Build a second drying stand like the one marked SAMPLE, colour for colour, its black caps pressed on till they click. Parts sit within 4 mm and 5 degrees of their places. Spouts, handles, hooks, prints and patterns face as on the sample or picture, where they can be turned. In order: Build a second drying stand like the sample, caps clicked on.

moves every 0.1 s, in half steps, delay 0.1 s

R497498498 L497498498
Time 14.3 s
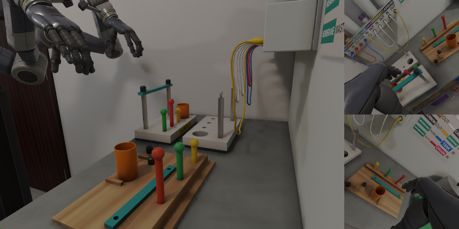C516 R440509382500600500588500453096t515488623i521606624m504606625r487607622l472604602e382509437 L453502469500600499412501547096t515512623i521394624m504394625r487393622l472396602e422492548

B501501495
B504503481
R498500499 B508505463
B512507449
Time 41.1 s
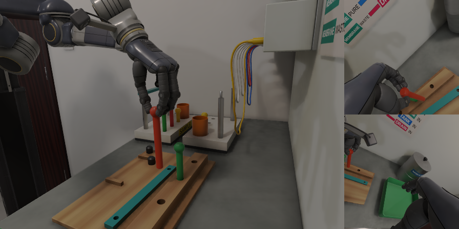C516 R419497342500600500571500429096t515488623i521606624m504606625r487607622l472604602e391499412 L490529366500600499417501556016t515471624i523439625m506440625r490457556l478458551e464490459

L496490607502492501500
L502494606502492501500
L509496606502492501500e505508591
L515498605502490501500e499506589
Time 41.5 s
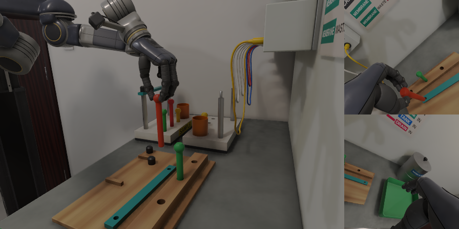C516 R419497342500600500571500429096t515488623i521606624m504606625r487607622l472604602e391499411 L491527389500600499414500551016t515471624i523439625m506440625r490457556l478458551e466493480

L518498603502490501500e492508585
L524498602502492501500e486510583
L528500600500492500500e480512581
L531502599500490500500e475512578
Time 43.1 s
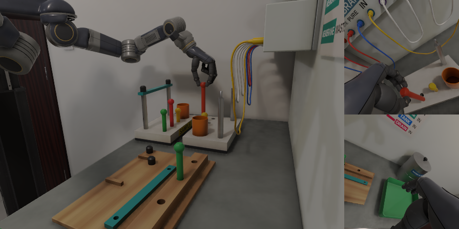C516 R419497342500600500571500429096t515488623i521606624m504606625r487607622l472604602e391499411 L531532462499600500404500529016t515471624i523439625m506440625r490457556l478458551e451499523

L511502498e507500490
hold
hold
hold
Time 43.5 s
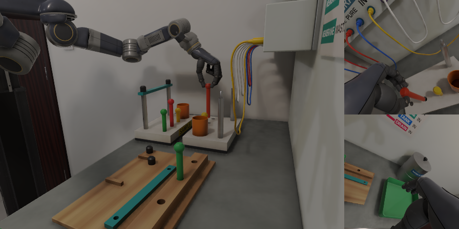C516 R419497342500600500571500429096t515488623i521606624m504606625r487607622l472604602e391499411 L533533462500600500404500528016t515471624i523439625m506440625r490457556l478458551e451499522

hold
hold
L497496498
L497496498
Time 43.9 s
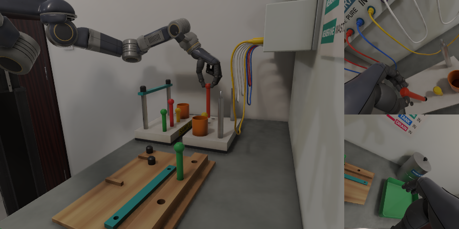C516 R419497342500600500571500429096t515488623i521606624m504606625r487607622l472604602e391499411 L533533462500600500404500528016t515471624i523439625m506440625r490457556l478458551e451499522

hold
hold
L498506499
L501514498
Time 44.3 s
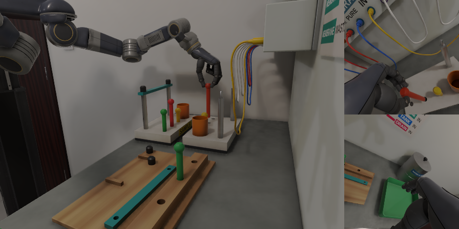C516 R419497342500600500571500429096t515488623i521606624m504606625r487607622l472604602e391499411 L533533462500600500404500528016t515471624i523439625m506440625r490457556l478458551e452499522

L501518498
L498518499
L497516500
L497512500
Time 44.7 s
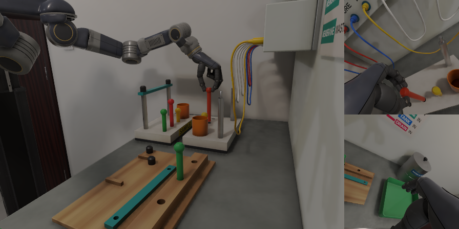C516 R419497342500600500571500429096t515488623i521606624m504606625r487607622l472604602e391499411 L533538461500600500404500528016t515471624i523439625m506440625r490457556l478458551e451501521

L497510500
L497508500
hold
hold
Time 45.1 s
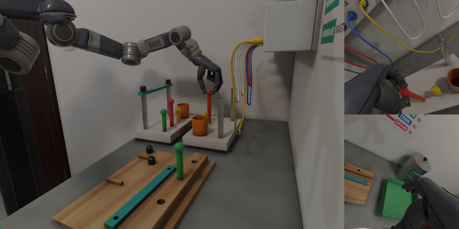C516 R418497342500600500571500429096t515488623i521606624m504606625r487607622l472604602e391499411 L534539462500600500404500528016t515470624i523439625m506440625r490457556l478458551e451502521

L497504500
hold
L496504499t500483495i499508498m499510496
Lt502471489i498514495m499515493r500500501l501500501
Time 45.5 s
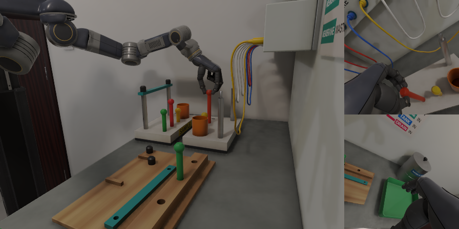C516 R419497342500600500571500429096t515488623i521606624m504606625r487607622l472604602e391499411 L534539462500600500404500528016t515470624i524439625m506440625r490457556l478458551e451502521

L494508501t504463482i497518492m499519489
L494518501t504463482
L497526500t504462482i497518492m499520489r500500499
L497532500i497519492m500520490l500500499e497510498
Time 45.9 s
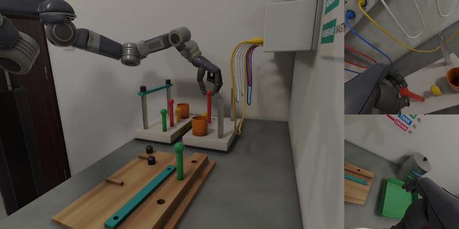C516 R418497342500600500571500429096t515488623i521606624m504606625r487607622l472604602e391499411 L534541461501600500404501528014t515469624i524440625m506440625r490457557l479458552e451503521

L496538502e496512499
L496542502e497514498
L497540500
L497530500
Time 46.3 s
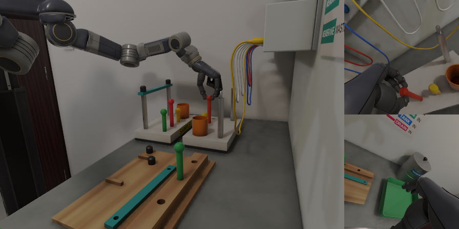C516 R418497342500600500571500429096t515488623i521606624m504606625r487607622l472604602e391499411 L534546461501600500404501528013t514469624i524440625m502441625r490457556l478458551e450505521

hold
hold
hold
L496510502t504471488i497515495m503516493
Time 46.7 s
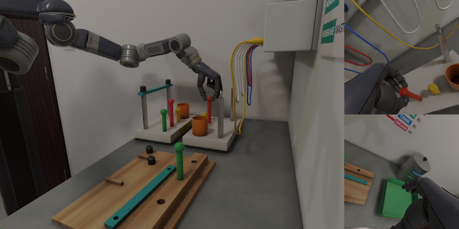C516 R418497342500600500571500429096t515488623i521606624m504606625r487607622l472604602e391499411 L534546461501600500404501528013t514469624i524440625m502441624r490457556l478458551e450505521

L496502502t501490497i499505498m501505498
L496500502t500501500i500499500m499500500
L494496501t499502500i500498500m498499500
L494478501t500502500i500497500m499497500
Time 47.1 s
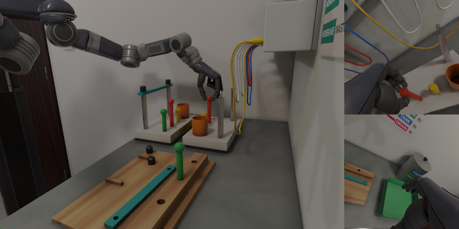C516 R419497342500600500571500429096t515488623i521606624m504606625r487607622l472604602e391499411 L534546462500600500404500528018t514472624i524438625m503440625r490457556l478458551e450505521

L493458495500502500500t500499500i500499500m499500500
L487442476500504500500t500504500i500495500m499495500r500500501l500500501
L479436454500504500500t500506500i500493500m501491500r500500503l500502504
L471448426500506500500i500493500m502491500r500501504l500501503e527470472
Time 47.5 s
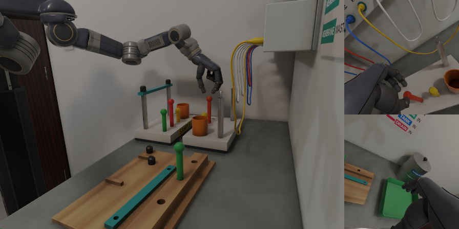C516 R419497342500600500571500429096t515488623i521606624m504606625r487607622l472604602e391499411 L532535457500600500405500530026t514475624i524433625m502435625r490458557l478459552e453500519

L465464407500506500500t501503500m503494500r500502507l501502505e532472461
L460478399500506500500m503498500r500501504l501500503e532482451
L462484398500508500500r500499504l500500503e530490443
L462488398500508500500r500500502l500500502e529492437
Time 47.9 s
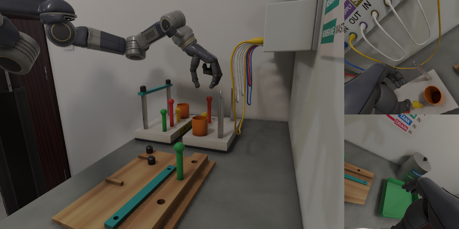C516 R419497342500600500571500429096t515488623i521606624m504606625r487607622l472604602e391499411 L524529435500600500407500536034t515478624i524429625m506429625r490459563l478460557e459495510

L460494397500508500500r500501503e526488438
L460498397498508499500
L462498398498508499500l501500501
L462502398500508500500
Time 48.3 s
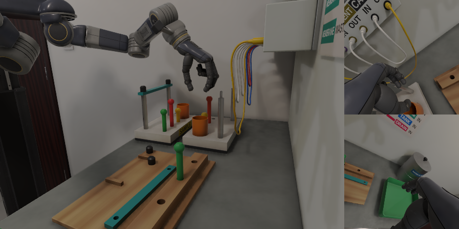C516 R419497342500600500571500429096t515488623i521606624m504606625r487607622l472604602e391499411 L517529412500600500409500541034t515478624i524429625m506429625r490460566l478460558e465494495

L462504398501508498500e513494419
L460506397500508497500l500501501e508490418
L460506397498508499500e503492415
L462512398500508500500e496496414
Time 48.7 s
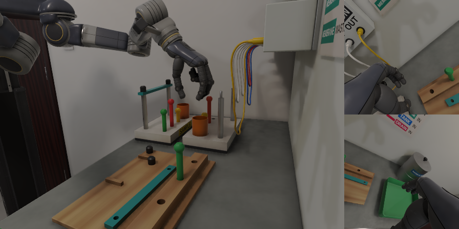C516 R419497342500600500571500429096t515488623i521606624m504606625r487607622l472604602e391499411 L509530389500600500412500547034t515478624i524429625m506429625r490460566l479461559e467492477

L462520400500506500500e490502410
L465530407498506499500e485506416
L468542419
L479544446498504499500
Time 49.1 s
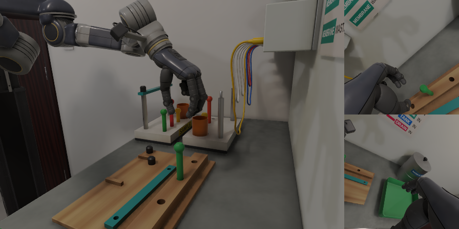C516 R419497342500600500571500429096t515488623i521606624m504606625r487607622l472604602e391499411 L502537369500600500414500550034t515478624i524429625m506429625r490460566l478461560e464493459

L487542474
L493524493
hold
hold
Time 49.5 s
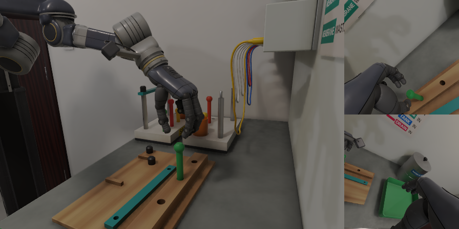C516 R419497342500600500571500429096t515488623i521606624m504606625r487607622l472604602e391499412 L500544365500600500414500551034t515478624i524429625m506429625r490460566l478461560e462496456

hold
hold
hold
L502510501500502500500
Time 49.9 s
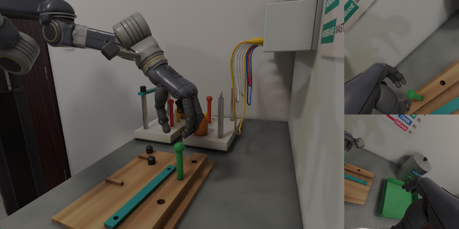C516 R419497342500600500571500429096t515488623i521606624m504606625r487607622l472604602e391499411 L500543365500600500414500551034t515478624i524429625m506429625r490460566l478461560e462496457

L503524502
L502530501
L497530500t500497500i500504500m500504500
L497526500t500496500m500505500
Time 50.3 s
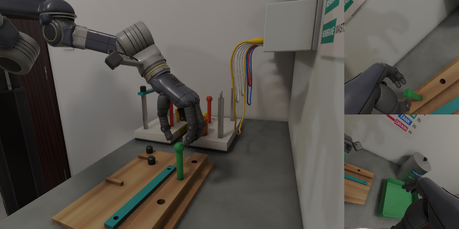C516 R419497342500600500571500429096t515488623i521606624m504606625r487607622l472604602e391499411 L501550365500600500415500552032t515477624i524430625m506430625r490460566l478461560e462499457

L497518500i500504500m500505500
L497510500t500497500i500504500m500505500
Lt500497500i500504500m500505500
Li500504500m500505500
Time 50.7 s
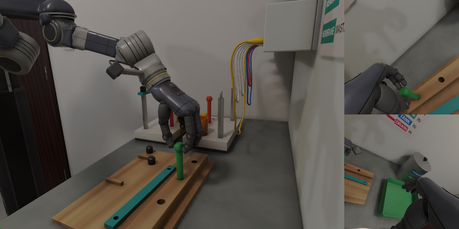C516 R419497342500600500571500429096t515488623i521606624m504606625r487607622l472604602e391499412 L501553365500600500415500552022t515473624i524435625m506436625r490460566l478461560e461501456

Lt500497500i500505500m500505500
Lt500501500i500505500m500503500
Li500503500m500500499
Lt500494499i499501499m500502498
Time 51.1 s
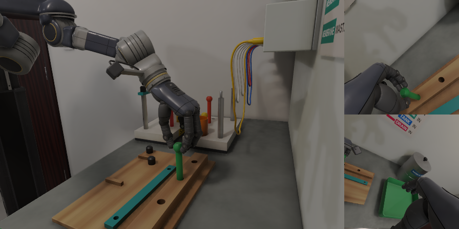C516 R419497342500600500571500429096t515488623i521606624m504606625r487607622l472604602e391499411 L501553365500600500415500552020t515474624i524439626m506440626r490460566l478461560e461501456

Lt501487498i499502499m500505498r500500497l501499498
L497494500t501492498i500501499m500503499
L497476500t500493498i500503499m500504499r500500497l501499497e503484495
L496456502t500492498i499505499m500505498r500500497e507474497
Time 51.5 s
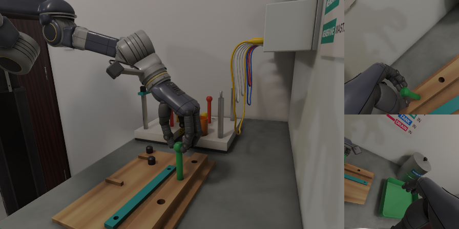C516 R419497342500600500571500429096t515488623i521606624m504606625r487607622l472604602e391499411 L502551365500600500415500552018t516471624i524438625m506440625r490460563l479460557e461499457

L500442514t500491498r500500497l500500498e510474507
L507436529500498500500t500490498m500506498r500500497l500500498e512474521
L517436556500496500500r500500497l500500498
L526442579500496500500i499505498l500499498
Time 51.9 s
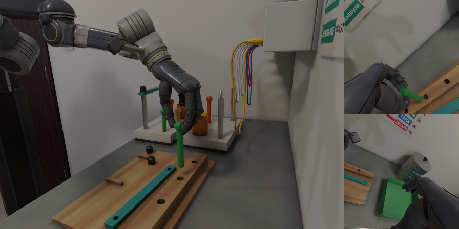C516 R419497342500600500571500429096t515488623i521606624m504606625r487607622l472604602e391499412 L504538372500600500414501551017t516471624i523438626m506440625r490460560l479460555e464494463

L531452592502494501500t500489497i499506498m500506497r500499497l500499498
L532460598502494501500t500487496m500507497l500499498e510488573
L532464598500494500500t500486496i499506498l500499498e506488579
L532466598500492500500r500499499e501490576
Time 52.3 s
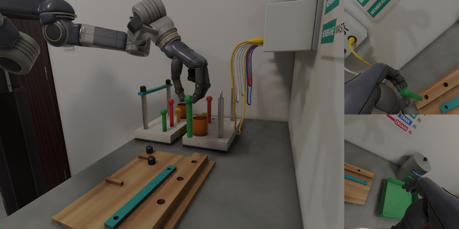C516 R419497342500600500571500429096t515488623i521606624m504606625r487607622l472604602e391499412 L511528393500600500412500547017t516471624i523439625m506440625r490459557l478459552e467491480

L533468599502492501500e496494568
L533470599502492501500m499507497r500499499e492496568
L533472599500492500500e490494564
L533472599500492500500e487494561
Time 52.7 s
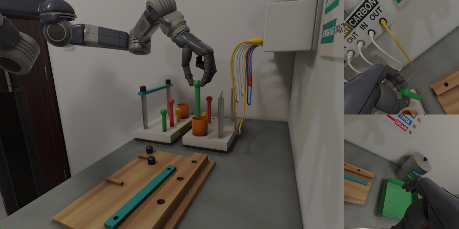C516 R419497342500600500571500429096t515488623i521606624m504606625r487607622l472604602e391499411 L519522415500600500409500541016t515471624i523439625m506440625r490458556l478458551e465490496

L533472599500492500500r499499499e484496557
L533472599500492500500e485496550
L533474599502492501500e482490551
L532474601502492501500
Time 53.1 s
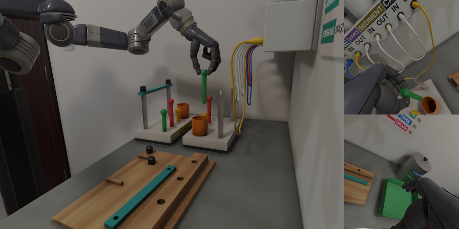C516 R419497342500600500571500429096t515488623i521606624m504606625r487607622l472604602e391499411 L527516437500600500407500536016t515471624i523439625m506440625r490457556l478458551e461489509

L532474601500492500500
L531478602501492498500
L530488601501494498500e478498538
L527504597500494500500e478502536
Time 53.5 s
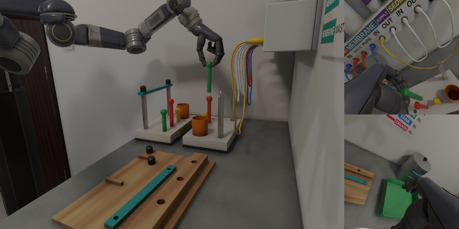C516 R419497342500600500571500429096t515488623i521606624m504606625r487607622l472604602e391499411 L534513459500600500405500530016t515471624i523439625m506440625r490457556l478458551e456488518

L523536582500492500500
L519570564500492500500
L510592541
L504594522501496498500e484548506
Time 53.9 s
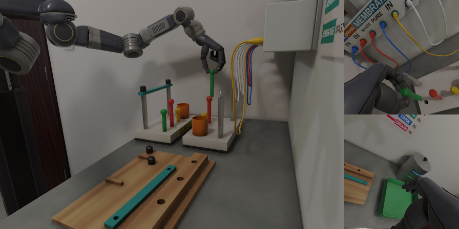C516 R419497342500600500571500429096t515488623i521606624m504606625r487607622l472604602e391499411 L539526474500600500403500526016t515471624i523439625m506440625r490457556l478458551e451496523

L500576507501496498500e487536501
L498552503e492526497
L497526500
hold
